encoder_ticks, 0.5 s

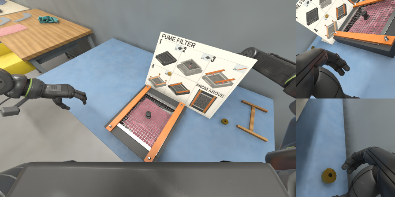R joints 87 59 -98 62 113 -47 -33, 622 -420 45, 0 -1 -100, 89 45 -1, 50, tips 12 8 104, 20 70 105, 5 70 105, -8 34 55, -18 33 50. L joints 116 102 -107 133 109 -67 -30, 340 301 133, 0 0 -100, -50 86 0, 49, tips 13 -8 105, 20 -70 105, 5 -70 105, -8 -34 55, -18 -33 50. Torso joints 675. Base. Head 0 55. Camera 125 0 484, 57 0 -82, 0 -100 0
3041,2721,932,2754,3333,1508,1669,50,12,8,104,20,70,105,5,70,105,-8,34,55,-18,33,50,3371,3211,826,3561,3293,1283,1705,49,13,-8,105,20,-70,105,5,-70,105,-8,-34,55,-18,-33,50,675,0,0,2048,2049,2674

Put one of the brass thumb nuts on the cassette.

3033,2714,926,2768,3322,1530,1690,49,12,8,104,20,71,105,5,71,105,-8,34,55,-17,33,50,3371,3211,826,3561,3293,1283,1705,49,13,-8,104,20,-70,105,5,-70,105,-8,-34,55,-18,-33,50,674,0,0,2048,2048,2674
